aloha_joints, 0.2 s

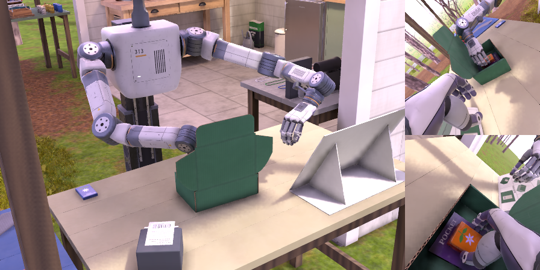R joints 53 8 -52 61 73 -73 -55, 592 38 44, 0 0 -100, -1 100 0, 50, tips 16 14 124, 20 78 125, 4 78 126, -13 78 121, -27 74 110. L joints 68 45 -59 53 113 -82 -80, 636 321 154, 2 -14 -99, -16 98 -14, 36, tips 15 -22 124, 21 -72 125, 4 -73 125, -13 -73 122, -27 -75 109. Torso joints 716. Base. Camera 1935 -630 880, -83 39 -40, 44 90 -5
[1.180, 0.783, -1.030, 0.921, 1.970, -1.436, -1.391, 0.37, 0.015, -0.022, 0.124, 0.021, -0.072, 0.125, 0.004, -0.073, 0.125, -0.013, -0.073, 0.122, -0.027, -0.075, 0.109, 0.927, 0.132, -0.900, 1.069, 1.268, -1.276, -0.961, 0.52, 0.016, 0.014, 0.124, 0.020, 0.078, 0.125, 0.004, 0.078, 0.126, -0.013, 0.078, 0.121, -0.027, 0.074, 0.110, 0.716, 0.000, 0.000, 0.000]

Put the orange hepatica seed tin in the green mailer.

[1.180, 0.782, -1.031, 0.919, 1.969, -1.436, -1.392, 0.37, 0.014, -0.021, 0.124, 0.021, -0.071, 0.126, 0.004, -0.073, 0.125, -0.013, -0.073, 0.122, -0.027, -0.075, 0.109, 0.925, 0.130, -0.900, 1.063, 1.267, -1.273, -0.966, 0.38, 0.016, 0.013, 0.124, 0.021, 0.079, 0.125, 0.004, 0.079, 0.126, -0.013, 0.079, 0.121, -0.027, 0.074, 0.110, 0.716, 0.000, 0.000, 0.000]
